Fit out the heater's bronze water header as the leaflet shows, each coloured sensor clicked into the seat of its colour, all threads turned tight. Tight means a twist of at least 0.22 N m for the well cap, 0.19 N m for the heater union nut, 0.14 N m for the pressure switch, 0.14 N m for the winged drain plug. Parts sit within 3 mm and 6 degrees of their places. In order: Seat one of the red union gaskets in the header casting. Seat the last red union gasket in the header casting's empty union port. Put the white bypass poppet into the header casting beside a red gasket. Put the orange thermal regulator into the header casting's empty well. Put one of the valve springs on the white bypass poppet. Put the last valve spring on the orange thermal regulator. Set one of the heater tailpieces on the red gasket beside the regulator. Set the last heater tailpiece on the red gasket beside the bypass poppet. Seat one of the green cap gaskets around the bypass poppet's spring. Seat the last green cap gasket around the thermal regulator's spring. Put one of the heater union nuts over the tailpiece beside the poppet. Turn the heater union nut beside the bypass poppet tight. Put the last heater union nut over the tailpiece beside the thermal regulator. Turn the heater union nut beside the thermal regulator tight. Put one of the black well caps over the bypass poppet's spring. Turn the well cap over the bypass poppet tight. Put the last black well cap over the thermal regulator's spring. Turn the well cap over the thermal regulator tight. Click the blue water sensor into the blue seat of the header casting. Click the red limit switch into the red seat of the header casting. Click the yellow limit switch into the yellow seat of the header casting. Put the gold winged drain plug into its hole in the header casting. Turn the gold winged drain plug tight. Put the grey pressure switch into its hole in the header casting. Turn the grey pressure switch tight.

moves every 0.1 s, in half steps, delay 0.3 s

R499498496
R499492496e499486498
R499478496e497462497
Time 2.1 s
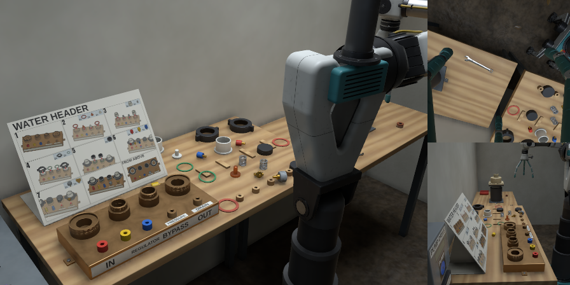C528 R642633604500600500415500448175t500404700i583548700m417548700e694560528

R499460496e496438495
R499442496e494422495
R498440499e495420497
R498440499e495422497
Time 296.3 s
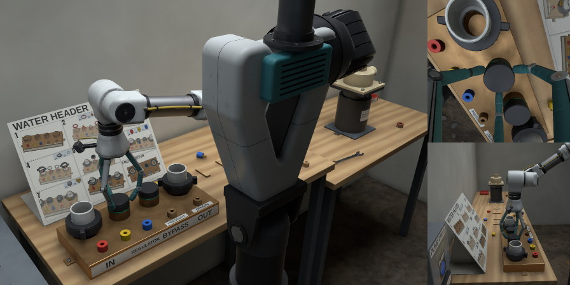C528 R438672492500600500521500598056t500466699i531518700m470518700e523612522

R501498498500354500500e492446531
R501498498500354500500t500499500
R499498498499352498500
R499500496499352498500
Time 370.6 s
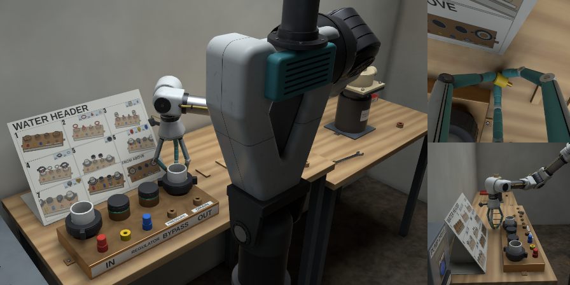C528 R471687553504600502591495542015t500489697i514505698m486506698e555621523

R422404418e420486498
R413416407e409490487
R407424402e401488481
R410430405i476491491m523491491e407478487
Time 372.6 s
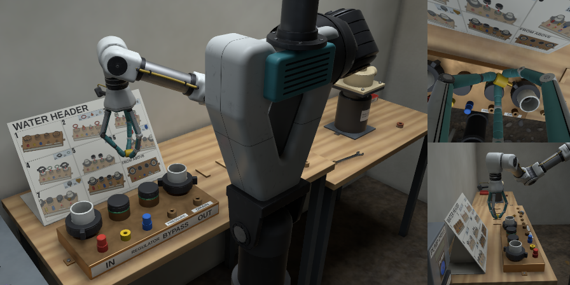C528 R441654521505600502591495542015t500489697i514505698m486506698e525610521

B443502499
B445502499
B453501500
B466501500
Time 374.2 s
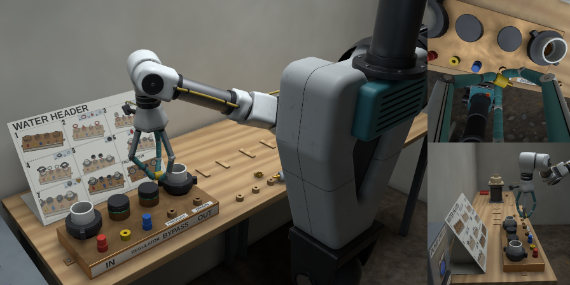C528 R465653492504600503589495545015t500489697i514506699m486507698e549610493

R489510470533390499500e517470530
R489510470536390494500e513466530
R489512470536392489500e505466526
R489510470540392486500e500464523
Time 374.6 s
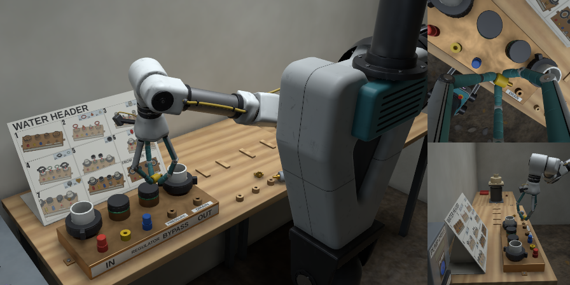C528 R463654489495598519552487584015t500489697i514506699m486507698e552607497

R489510470543394481500e493462521
R489510470546396478500e486460517
R489512470549400473500t500509497m526492490e477456513
R489512468552402470500e470454511
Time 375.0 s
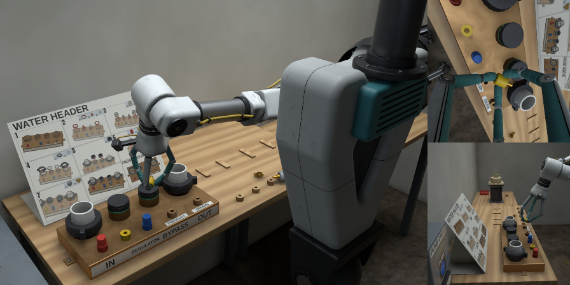C528 R460656486485593534494465593015t500489697i514506699m486507698e552601500

R489512470555404465500e460452505
R489512470555406461500e452448501
R489512470558410456500e444448493
R490514472561414453500e438448487
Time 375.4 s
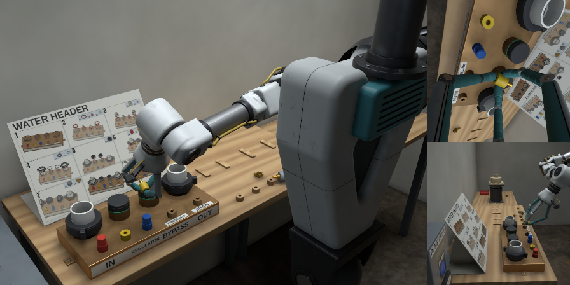C528 R458658482477585547447448567015t500489697i514506699m486507699e549596502

R489514470563418451500e429448477
R488514472566420448500e425448470
R488512472567424445500e420450461
R488514472571428442500e415452450
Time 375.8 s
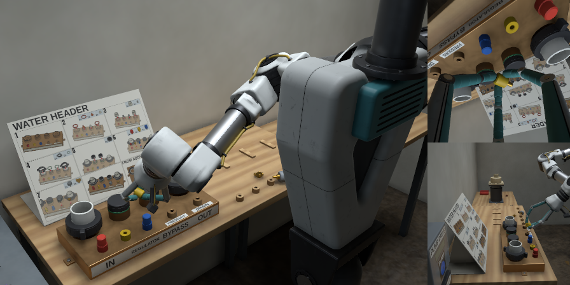C528 R455660478468572561411455506015t500489697i514506699m486507699e537586500

R488514472572434440500e411458436
R488514472573438437500e410462426
R488514474575444435500
R488516474576448432500e437504425
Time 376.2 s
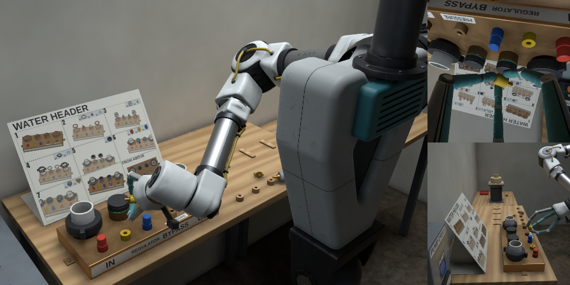C528 R453661475460557572410492457015t500489697i514506699m486507699e523578492

R487516477577452430500e463542436
R489520476579458427500e487574448
R489520476581462427500t500508498m526493490e499588452
R489522476583466426500e505592453
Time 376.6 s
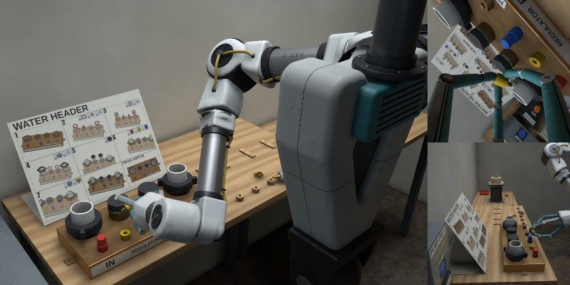C528 R450663472455540580434545440015t500489697i514506699m486507699e511577480

R489524478583472426500e509588452
R491520484562480442500i474493490e510566464
R495512491537490464500e508538479
hold
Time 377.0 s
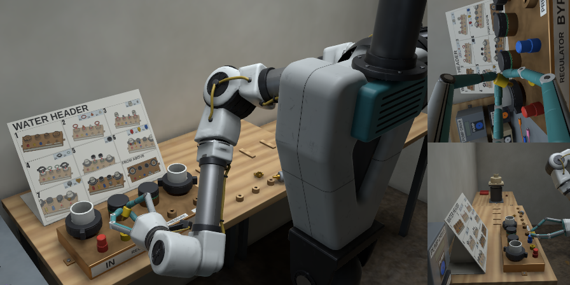C528 R448665469451522584473588461015t500489697i514506699m486507699e511592472

hold
R499498498502498499500
hold
hold
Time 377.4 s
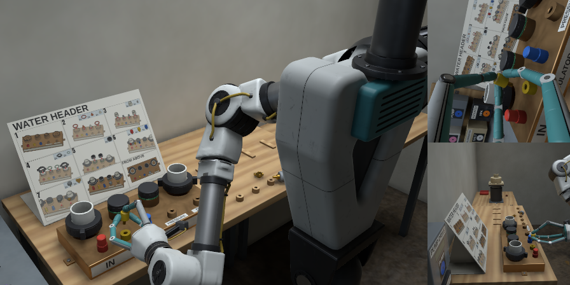C528 R448667468450516585489596476015t500489697i514506699m486507699e512597469

hold
R501504496505490496500i473494489e517516514
R503510495510482491500e533528526
R505516496515474487500e547538534
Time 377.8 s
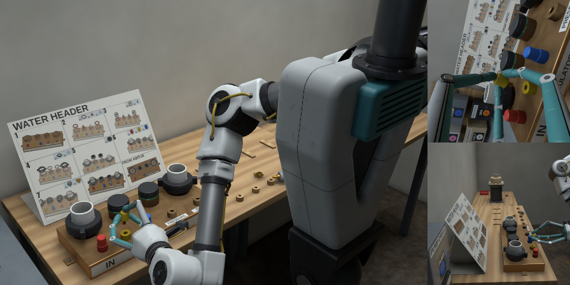C528 R448667468450515585489596476015t500489697i514506699m486507699e512596469

R508516498519470486500m526493490e552538537
R506516498521470488500e554536534
R505516496520470490500e551532531
R503510497515478494500t500507498e536520523
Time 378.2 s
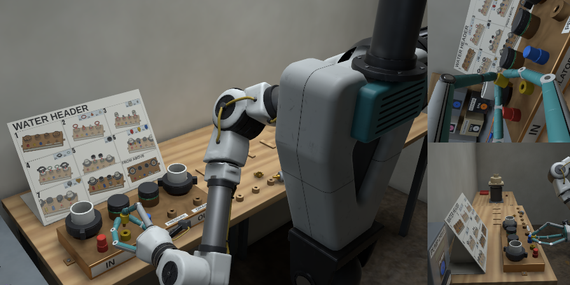C528 R447669468441513580497598481015t500490697i514507699m486508699e518601474

Re521510515
hold
hold
hold
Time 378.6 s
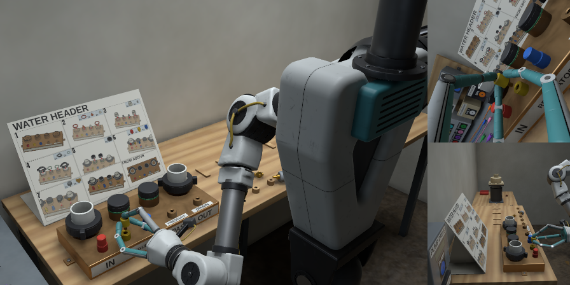C528 R448671467431509572503599490015t500490697i514507699m486508699e525606478

hold
hold
R499498498
Rm526493490
R498500499
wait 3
R501502498504500499500
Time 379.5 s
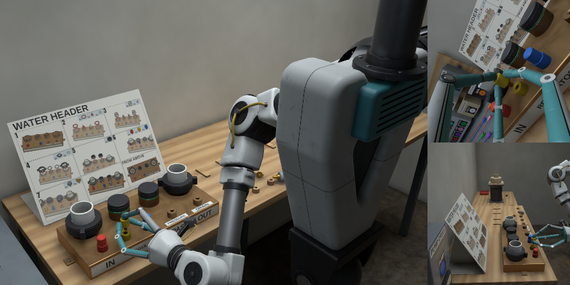C528 R447671467431509572503599491015t500490697i514507699m486508699e525606478

R502508499506500498500e510512497
R500512500e513520496
R500512500e518522499
R499512498e518522499
R501510498t500506498e521520500
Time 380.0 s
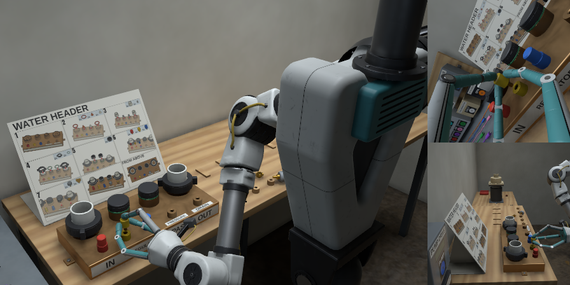C528 R447672467431508572504600492015t500490697i514507699m486508699e526607477

R501512496e520522498
R503512497e520522498
R503512495e520522498
R503514495t500507497i473493489m527494490e520520498
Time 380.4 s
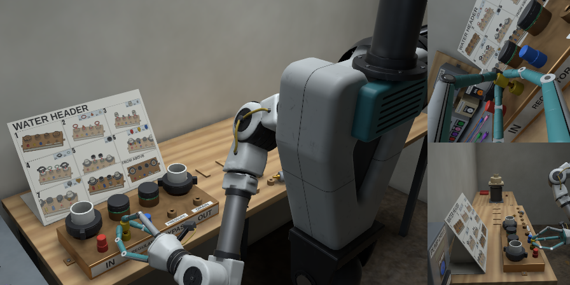C528 R447674467431508572504600493015t500490697i514507699m486508699e528610477

Ri473493489m528495489
Rm528495489
Ri474494490m527495490
Ri474494490m527495490
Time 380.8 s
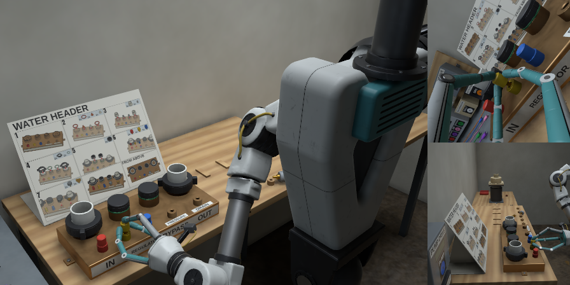C528 R447675467431507572503600493016t500487698i514505698m485506698e532614476

Rt500507498
hold
R501500498t500518493i460485480m541487479
R501504498t500528487i449478469m552479469e510510499
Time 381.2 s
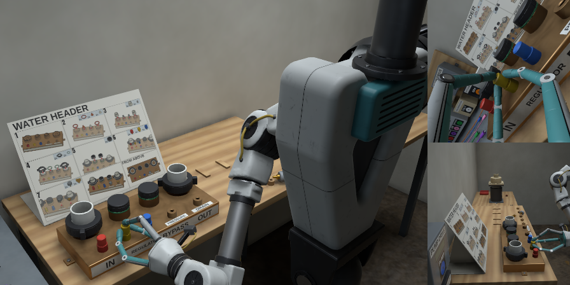C528 R447676467431508572504600493015t500489697i514506698m485507699e532614476

R501510498t500528487m553479468e516518497
R503518495i448478468e521524494
R503526495e522526489
R503532495t500527488m553480468e523528487
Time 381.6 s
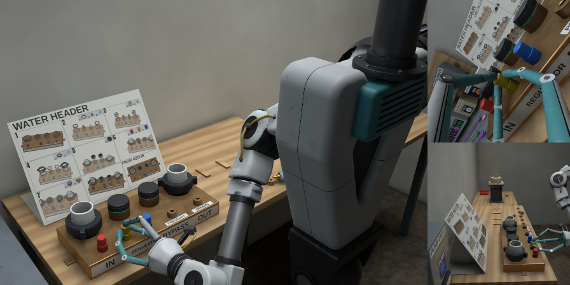C528 R447676467431508572504600493014t500491696i513506698m486507698e532615476

R505536496e523528485
R505538496t500535483i453479472m547478472e523530485
R505538496e519526488
hold
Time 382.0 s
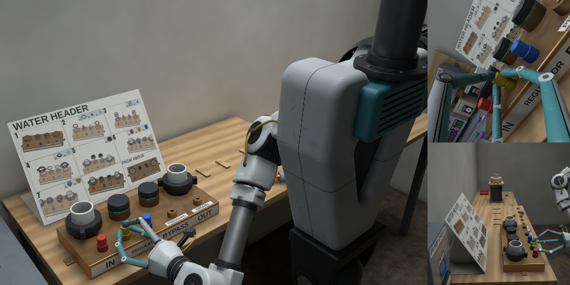C528 R447678467431506572503600494015t500486697i514501697m486502698e536619474

R505520496
R505502496e523508508
R505488496e529508514
R505480496e532508516
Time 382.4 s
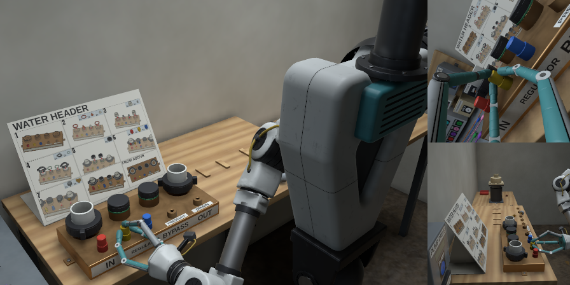C528 R447680467431505572502600494020t500480698i513495697m486496697e537621473

R505478494e523504514
Rt500535485i453479471m548479471
R505488494t500532486i453476470m549476469
hold
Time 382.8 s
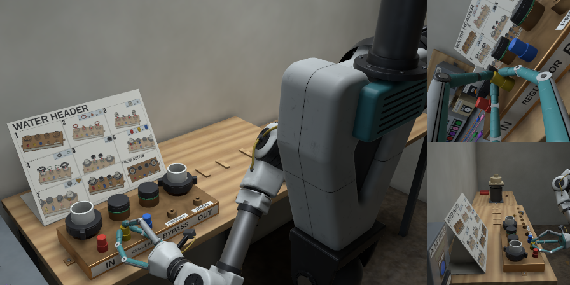C528 R447678468431508572504600493014t500486696i513501697m486501698e541622475

Ri452475469
hold
hold
R505494494t500515494i474486487m527486487
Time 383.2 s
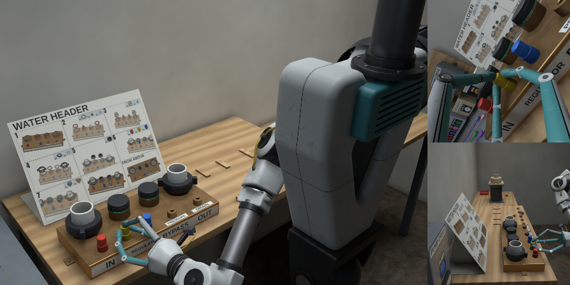C528 R447677468431509572505600492013t500489696i513503698m486504698e542623476

R505498494t500499500i500500501m501500500e512510497
Ri501500500m499500500e517514495
R505494494t500499500i501500500m499500500
R503484495t500499500i501500499m500500499e519510501
R504472493500500500500t500497500i502501500m500500499e523506508
